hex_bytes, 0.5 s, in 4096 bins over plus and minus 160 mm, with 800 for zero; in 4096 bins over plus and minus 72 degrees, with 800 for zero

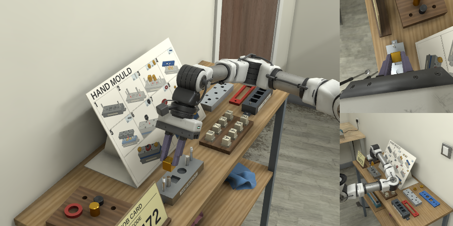R -5 787 975, -26 87 -43, -86 -1 51, 25. Camera 894, 0 55 84, 100 1 0

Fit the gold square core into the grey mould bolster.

6827C992A7FD7FF80DFF9
